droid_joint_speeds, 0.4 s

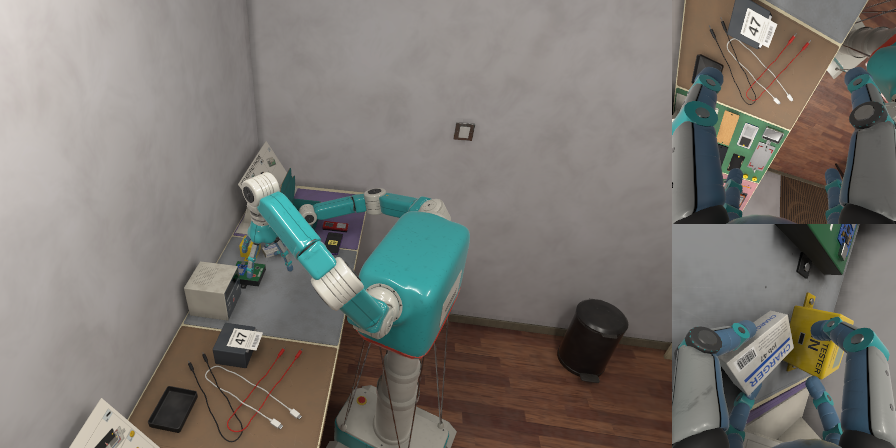R joints 66 36 -67 65 78 -31 42, 680 -115 41, 57 51 -64, 81 -23 54, 68, tips 0 -41 123, 40 0 123, 0 40 123, -41 0 123. L joints 2 144 27 80 -35 115 -72, 295 396 500, 0 0 -100, 0 -100 0, 126, tips 0 73 123, 73 0 123, 0 -73 123, -73 0 123. Torso joints 458. Base. Camera -325 1164 1319, 38 -71 -59, -87 -49 2

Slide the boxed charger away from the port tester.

[0.00, 0.00, 0.00, 0.00, 0.00, 0.00, 0.00, 0.64, 0.000, 0.024, -0.005, -0.032, 0.000, -0.007, 0.000, -0.032, -0.007, 0.038, 0.000, -0.007, 0.00, 0.00, 0.00, 0.00, 0.00, 0.00, 0.00, 0.00, 0.000, 0.000, 0.000, 0.000, 0.000, 0.000, 0.000, 0.000, 0.000, 0.000, 0.000, 0.000, 0.000, 0.000, 0.000, 0.000]
